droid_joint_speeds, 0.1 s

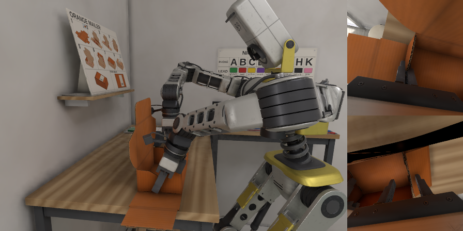R joints 109 19 -111 98 -74 74 -92, 421 -43 81, 0 -1 -100, -25 -97 1, 53. L joints 97 43 -113 112 -114 58 -117, 482 148 21, 39 -10 -91, -25 -97 0, 3. Torso joints 329. Base. Camera 505 743 349, -12 -98 -18, -99 12 1

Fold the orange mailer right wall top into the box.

[0.05, 0.42, -0.04, 0.38, -0.11, -0.06, -0.05, 0.52, 0.00, 0.00, 0.00, 0.00, 0.00, 0.00, 0.00, 1.00, 0.000, 0.000, 0.000, 0.00]
